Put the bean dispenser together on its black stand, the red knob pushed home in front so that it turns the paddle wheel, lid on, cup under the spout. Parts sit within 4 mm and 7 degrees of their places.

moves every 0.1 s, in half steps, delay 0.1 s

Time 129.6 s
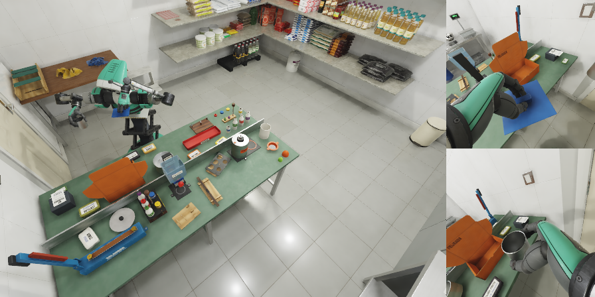C550 R233764534568551447439500421051t515513624i524578625m506579625r490543556l478542551e147774617 L305751554459591491480501598011t515466624i523440625m506440625r490457556l478458551e385759599

Rt501526495i499488498m500487497 B467529488
B466530487
B464531487
B463533486
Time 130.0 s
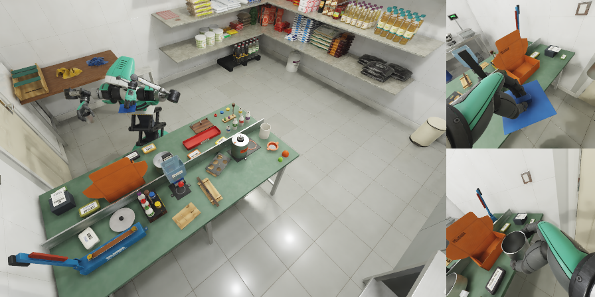C550 R241764549566551445436500423051t514513624i524578625m507579625r490543556l478542551e158774635 L314751567459591493483501599011t515466624i523440625m506440625r490457556l478458551e395760609

L502500501 B462535485
B461537485
B459537485
Rt503526495 B458538484
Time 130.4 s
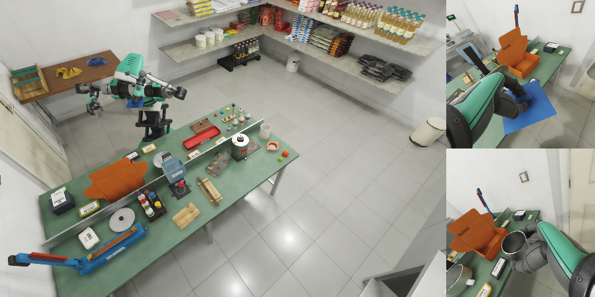C550 R252764567563551442432500426051t514513624i524578625m507580625r490543556l478542551e172774656 L325752581458591494488501599011t515466624i523440625m506440625r490457556l478458551e408760619

B457539483
B456540483
B455541483
B454542483
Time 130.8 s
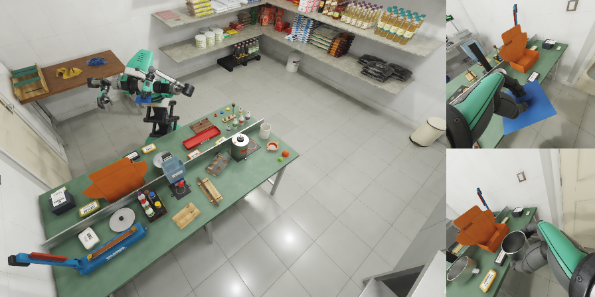C550 R264764587560551439429500430051t515513624i524578625m507579625r490543556l478542551e189774679 L339752597458591496493501600011t515466624i523440625m506440625r490457556l478458551e423760631

B454542482
B453542482
B453543482
B452543482
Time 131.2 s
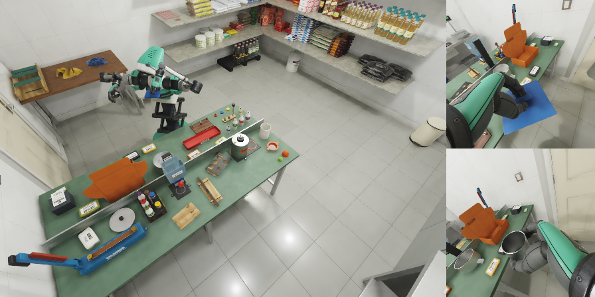C550 R279764607557551436425500434051t515513624i524578625m507579625r490543556l478542551e209774703 L354752614458591499498501600011t515466624i523440625m506440625r490457556l478458551e440760643

B452544481
B452544481
B452544482
B452543482
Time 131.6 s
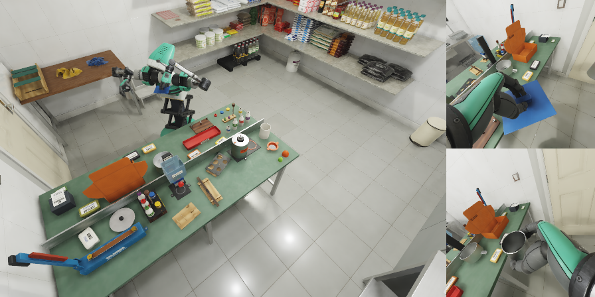C550 R295764627553551433422500438051t515513624i524578625m507579625r490543556l478542551e230774727 L370752630458591501504501600011t515466624i523440625m506440625r490457556l478458551e458760654

B453543482
Rt503525496i498488498 B453543482
B453543482
B454542482
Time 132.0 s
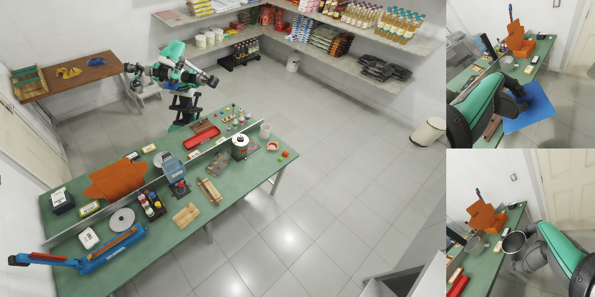C550 R312764646550551430418500442051t515513624i524578625m507579625r490543556l478542551e253774749 L387752645458591503509501600011t515466624i523440625m506440625r490457556l478458551e476760664

B455541483
Rt502526495 B455541483
B455540483
B457539483
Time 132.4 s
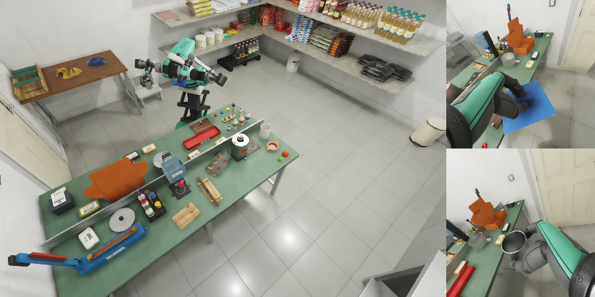C550 R329764663546551427415500447051t516513624i523578625m506579625r490543556l478542551e276774769 L404752658458591505514501599011t515466624i523440625m506440625r490457556l478458551e494760673

Rt502527495i499487498m500486496 B458538484
B459538484
B460536485
B462535485
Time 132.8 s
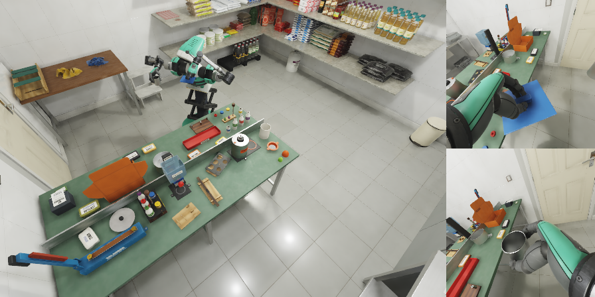C550 R346764679542551425413500451051t516513624i524578625m507579625r490543556l478542551e298774787 L421752669459591507519501598011t515466624i523440625m506440625r490457556l478458551e511760680

B463534486
B464532486
B466530487
B467529488
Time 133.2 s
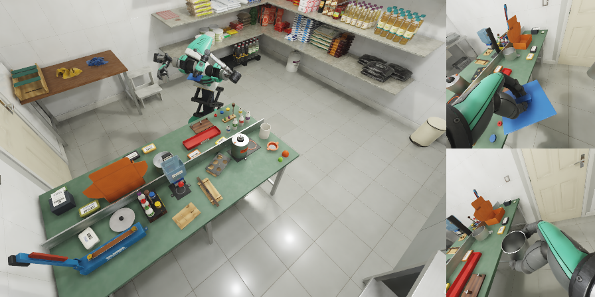C550 R362764691539551424411500454051t516513624i524578625m507579625r490543556l478542551e318774802 L436752679459591509523501597011t515466624i523440625m506440625r490457556l478458551e527760686

B469528489
B471526489
B473524489
B475523490
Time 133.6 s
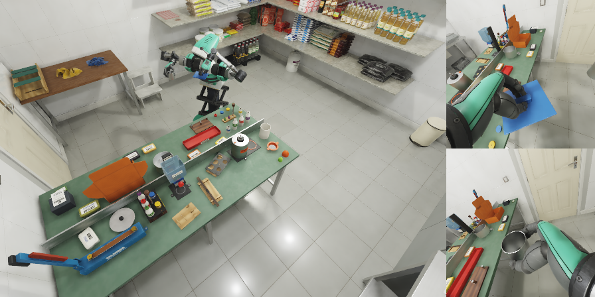C550 R375764701536551422409500458051t516513624i524578625m507579625r490543556l478542551e335774813 L448751686459591510526501596011t515466624i523440625m506440625r490457556l478458551e540760690

B477521491
B479519492
B481517493
B483515494
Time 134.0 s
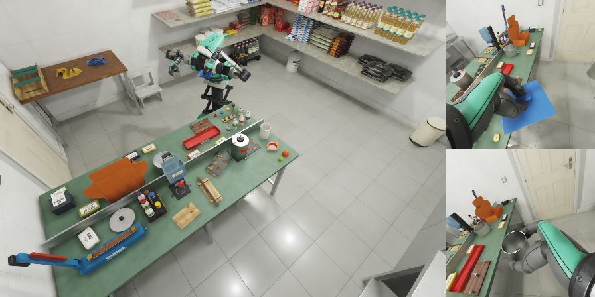C550 R384764708534551421408500460051t516513624i524578625m507579625r490543556l478542551e349774822 L458752691460591512529501596011t515466624i523440625m506440625r490457556l478458551e550760693

B485513495
B487511495
B490509496
B492507497
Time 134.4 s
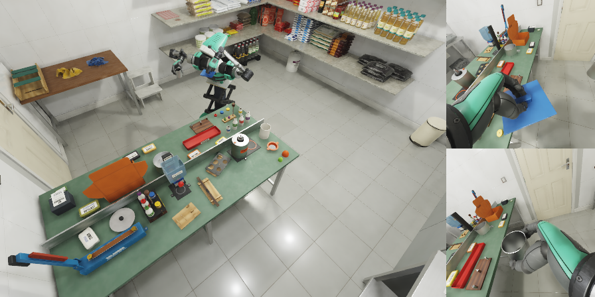C550 R391764712533551421408500461051t516513624i524578625m507579625r490543556l478542551e357774827 L464752694460591512530501595011t515466624i523440625m506440625r490457556l478458551e556760695

B494505498
B496503498
hold
B499502499
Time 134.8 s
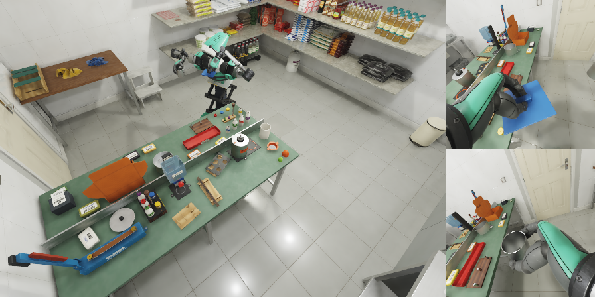C550 R393764714533551421408500462051t516513624i524578625m507579625r490543556l478542551e361774829 L466752695460591512531501595011t515466624i523440625m506440625r490457556l478458551e559760695

B498504499
B497507497
B496510495
B494512494
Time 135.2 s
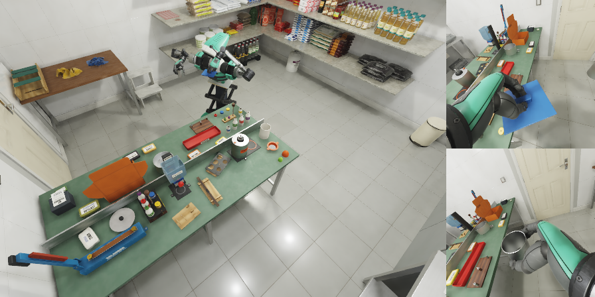C550 R394764714532551420407500462051t516513624i524578625m507579625r490543556l478542551e363774830 L467752695460591513531501595011t515466624i523440625m506440625r490457556l478458551e560760695

Rt501527495 B493515493
B492517491
B491520489
B489522488
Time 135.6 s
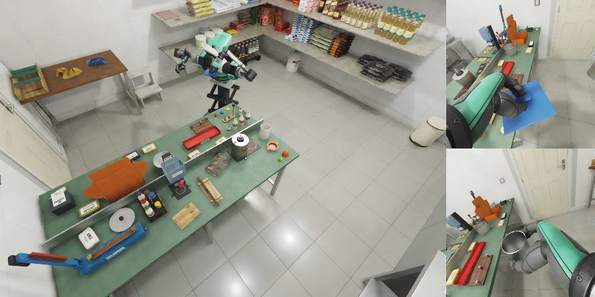C550 R399764716530551420406500465051t515513624i524578625m507579625r490543556l478542551e370774832 L472752695460591514534501594011t515466624i523440625m506440625r490457556l478458551e564760693

B488525488
B488527486
B487529485
B485531484
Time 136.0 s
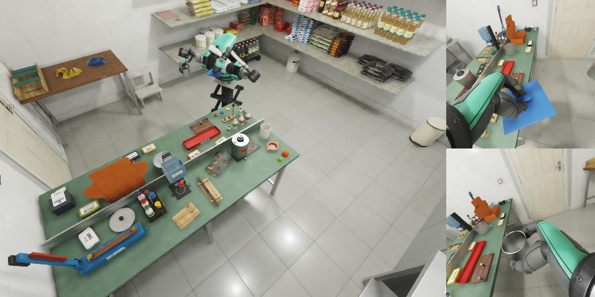C550 R408764718527551419405500468051t515513624i524578625m507579625r490543556l478542551e383774835 L480751695461591515537501593011t515466624i523440625m506440625r490457556l478458551e572760689

B484534483
B483536481
B483538480
Lm499510495 B482540480
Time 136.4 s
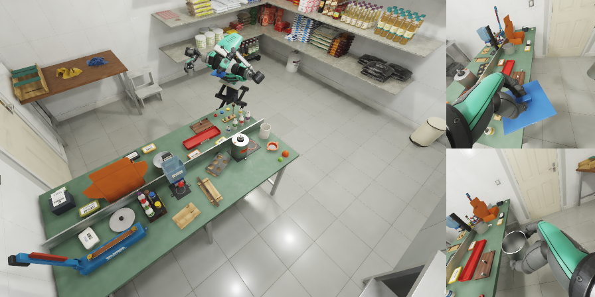C550 R420764721523551417404500473051t515513624i524578625m507579625r490543556l478542551e400774839 L490752694462591517542501591011t515466624i523440625m506440625r490457556l478458551e581760684

B481542479
B480544477
B479546476
Lt502481493i499510496 B478547476
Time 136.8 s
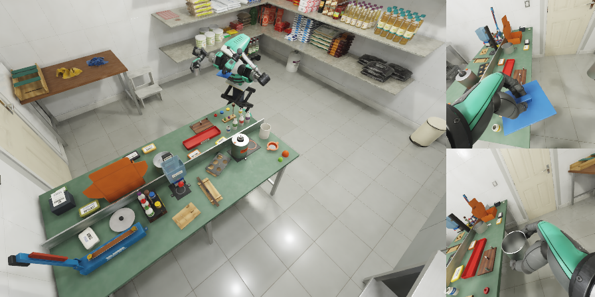C550 R435764724517551416402500480051t515513624i524578625m507579625r490543556l478542551e422774843 L503752692463591520548501588011t515466624i523440625m506440624r490457556l478458551e593760676

B478548476
B478549475
B477551474
B476552473
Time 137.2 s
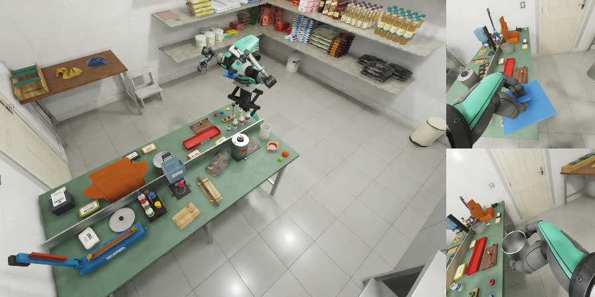C550 R452764726511551415401500487051t515513624i524578625m507579625r490543556l478542551e448774845 L518752689465591522554501584011t515466624i524440625m506440624r490457556l478458551e606760666

B476553473
B476554473
B476555472
B475555472
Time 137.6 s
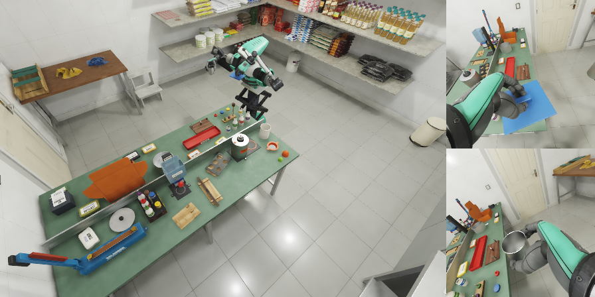C550 R471764726504551414400500495051t515513624i524578625m507579625r490543556l478542551e477774845 L534751684466591525561501579011t515466624i524440625m506440624r490457556l478458551e620760654

B475555472
B475556471
B475556471
B475556471
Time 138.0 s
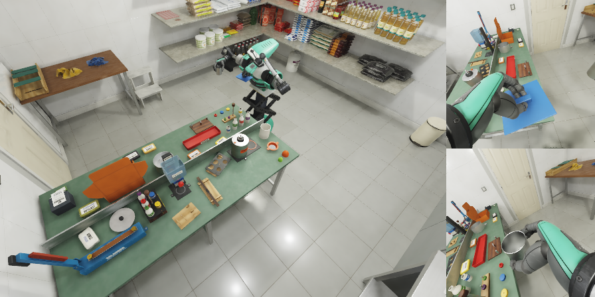C550 R491764725497551414400500504051t515513624i524578625m507579625r490543556l478542551e506774843 L550751678469591528568501574011t515466624i524440624m506440624r490457556l478458551e633760641

B475556472
B475556472
B475555472
B475555472
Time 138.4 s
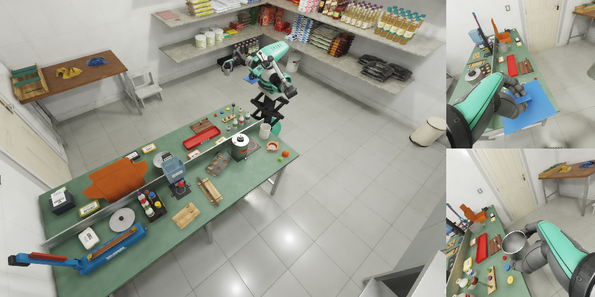C550 R510764722490551415401500512051t515513624i524578625m507579625r490543556l478542551e536774839 L565752670471591530574501568011t515466624i524440624m506440624r490457556l478458551e645760626

B475554472
B476554472
B476553473
B477552474
